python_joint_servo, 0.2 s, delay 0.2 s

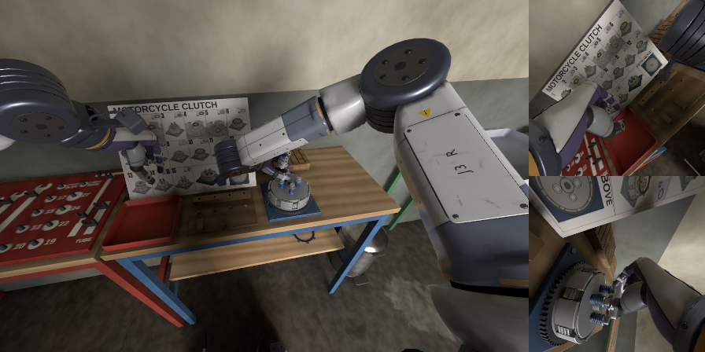R joints 116 8 -127 97 -108 103 -102, 561 -164 933, -13 -75 -64, 97 -23 8, 11, tips 15 28 125, 15 66 125, 6 43 74, -10 40 66, -21 39 60. L joints 119 57 -97 121 84 -73 53, 497 177 1033, 0 0 -100, -97 26 0, 11, tips 15 -28 124, 15 -66 126, 7 -43 74, -10 -40 66, -22 -39 59. Torso joints 585. Base. Camera 133 -15 1306, 75 -13 -65, -18 -98 0
right.servo_j([2.026, 0.146, -2.208, 1.685, -1.892, 1.799, -1.778])
right.gripper.move(0.011)
right.move_thumb(0.015, 0.028, 0.125)
right.move_index(0.015, 0.066, 0.125)
right.move_middle(0.006, 0.043, 0.074)
right.move_ring(-0.010, 0.040, 0.066)
right.move_little(-0.021, 0.039, 0.060)
left.servo_j([2.074, 0.987, -1.686, 2.116, 1.461, -1.277, 0.920])
left.gripper.move(0.011)
left.move_thumb(0.015, -0.028, 0.124)
left.move_index(0.015, -0.066, 0.126)
left.move_middle(0.007, -0.043, 0.074)
left.move_ring(-0.010, -0.040, 0.066)
left.move_little(-0.022, -0.039, 0.059)
torso.move(0.585)
base.move(0.000, 0.000, 0.000)

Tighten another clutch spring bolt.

right.servo_j([2.047, 0.158, -2.203, 1.711, -1.899, 1.791, -1.791])
right.gripper.move(0.029)
right.move_thumb(0.016, 0.014, 0.124)
right.move_index(0.015, 0.074, 0.125)
right.move_little(-0.021, 0.039, 0.059)
left.servo_j([2.074, 0.987, -1.685, 2.117, 1.461, -1.278, 0.920])
left.gripper.move(0.012)
left.move_little(-0.021, -0.039, 0.060)
